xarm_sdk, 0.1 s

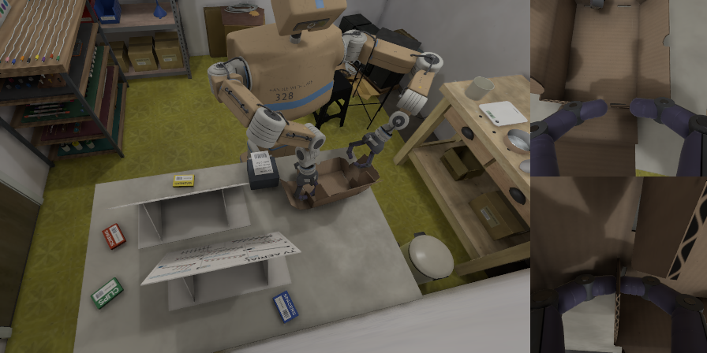R 426 -92 16, 36 -1 -93, 3 100 0, 0, tips 0 -8 129, 0 6 130. L 387 128 102, 0 -58 -81, -100 4 -3, 20, tips 0 19 130, 0 -18 131. Base. Camera 757 -509 973, -44 27 -85, 44 90 6
right.set_servo_cartesian([426.2, -91.8, 16.1, 179.9, 21.4, 178.4])
right.set_gripper_position(0)
right.move_thumb(0.0, -8.1, 129.0)
right.move_index(0.0, 6.4, 129.9)
left.set_servo_cartesian([387.5, 128.3, 102.1, -178.2, -35.4, -93.1])
left.set_gripper_position(136)
left.move_thumb(0.0, 18.6, 129.8)
left.move_index(0.0, -18.1, 131.0)
base.move(0.0, 0.0, 0.0)

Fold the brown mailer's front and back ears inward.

right.set_servo_cartesian([424.9, -91.7, 11.6, 180.0, 21.1, 178.7])
right.move_thumb(0.0, 5.0, 121.0)
right.move_index(0.0, -17.6, 111.0)
left.set_servo_cartesian([390.1, 133.2, 99.4, -179.8, -35.2, -92.3])
left.set_gripper_position(134)
left.move_thumb(0.0, 18.5, 129.8)
left.move_index(0.0, -18.4, 130.9)
base.move(0.1, 0.0, 0.0)
